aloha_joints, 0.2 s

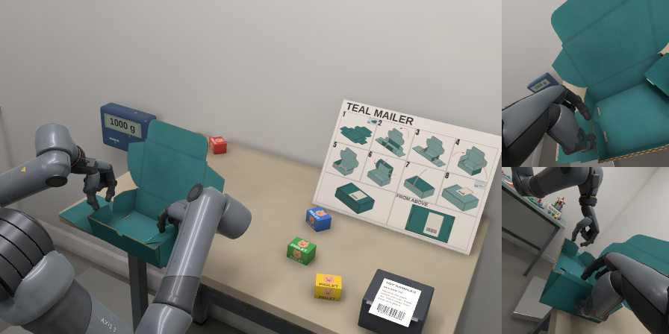R joints 15 26 -5 105 78 -78 -51, 550 -130 50, 12 38 -92, 27 88 40, 22, tips 15 22 123, 26 77 125, 6 44 67, -13 41 62. L joints 25 24 -38 118 6 -96 60, 543 77 82, 1 -9 -100, -99 -16 0, 14, tips 16 -21 123, 25 -59 120, 6 -44 72, -13 -40 64. Torso joints 623. Base. Camera -275 -765 801, 78 41 -48, 49 -87 5
[0.430, 0.414, -0.658, 2.054, 0.113, -1.670, 1.048, 0.15, 0.016, -0.021, 0.123, 0.025, -0.059, 0.120, 0.006, -0.044, 0.072, -0.013, -0.040, 0.064, 0.266, 0.450, -0.079, 1.830, 1.362, -1.354, -0.882, 0.23, 0.015, 0.022, 0.123, 0.026, 0.077, 0.125, 0.006, 0.044, 0.067, -0.013, 0.041, 0.062, 0.623, 0.000, 0.000, 0.000]

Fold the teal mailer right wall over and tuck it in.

[0.424, 0.414, -0.678, 2.027, 0.086, -1.643, 1.062, 0.36, 0.017, -0.008, 0.124, 0.027, -0.084, 0.125, 0.006, -0.044, 0.075, -0.013, -0.040, 0.067, 0.269, 0.445, -0.089, 1.808, 1.358, -1.354, -0.890, 0.07, 0.017, 0.027, 0.122, 0.026, 0.071, 0.124, 0.006, 0.044, 0.069, -0.013, 0.041, 0.062, 0.622, 0.000, 0.000, 0.000]
